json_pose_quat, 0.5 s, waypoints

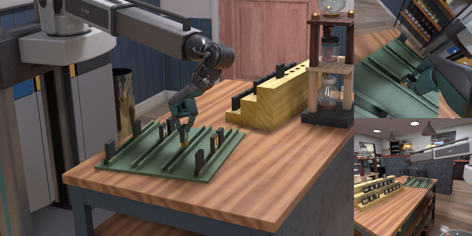R 651 -332 89, 5 0 -100, -100 -7 -5, 0, tips 15 39 122, 16 62 122, 6 33 80, -8 29 70, -16 30 60. Camera 1322 -1745 664, -42 85 -33, 90 42 -5
{"arm": {"position": [0.651, -0.332, 0.089], "rotation": [0.017, -0.732, 0.680, -0.019], "gripper": 0.000, "thumb": [0.015, 0.039, 0.122], "index": [0.016, 0.062, 0.122], "middle": [0.006, 0.033, 0.080], "ring": [-0.008, 0.029, 0.070], "little": [-0.016, 0.030, 0.060]}}

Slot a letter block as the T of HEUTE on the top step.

{"arm": {"position": [0.675, -0.269, 0.218], "rotation": [0.024, -0.858, 0.513, -0.030], "thumb": [0.017, 0.054, 0.116], "index": [0.018, 0.051, 0.119], "middle": [0.007, 0.032, 0.073], "ring": [-0.008, 0.028, 0.064], "little": [-0.017, 0.031, 0.057]}}
